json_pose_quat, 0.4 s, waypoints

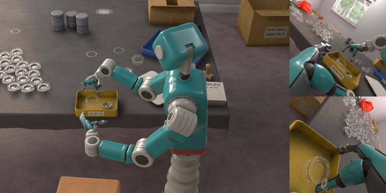R 437 -296 81, 0 0 -100, 97 -24 1, 63, tips 10 -8 81, 16 69 82, 4 70 83, -6 27 44, -14 25 40. L 376 -75 130, -42 -91 0, -91 42 3, 63, tips 10 24 69, 14 -87 70, 3 -88 71, -8 -88 68, -20 -83 54. Camera 132 1244 1311, 3 -78 -63, -100 -7 4
{"right": {"position": [0.437, -0.296, 0.081], "rotation": [0.003, 0.786, 0.618, 0.001], "gripper": 0.063, "thumb": [0.010, -0.008, 0.081], "index": [0.016, 0.069, 0.082], "middle": [0.004, 0.070, 0.083], "ring": [-0.006, 0.027, 0.044], "little": [-0.014, 0.025, 0.040]}, "left": {"position": [0.376, -0.075, 0.130], "rotation": [0.602, 0.388, -0.591, 0.371], "gripper": 0.063, "thumb": [0.010, 0.024, 0.069], "index": [0.014, -0.087, 0.070], "middle": [0.003, -0.088, 0.071], "ring": [-0.008, -0.088, 0.068], "little": [-0.020, -0.083, 0.054]}}

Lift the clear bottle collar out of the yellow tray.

{"right": {"position": [0.434, -0.303, 0.068], "rotation": [0.001, 0.703, 0.711, 0.004], "index": [0.015, 0.069, 0.082], "ring": [-0.007, 0.027, 0.044], "little": [-0.014, 0.025, 0.041]}, "left": {"position": [0.376, -0.074, 0.130], "rotation": [0.602, 0.391, -0.591, 0.368], "thumb": [0.010, 0.025, 0.069], "index": [0.014, -0.088, 0.070], "middle": [0.003, -0.087, 0.071], "little": [-0.020, -0.083, 0.053]}}
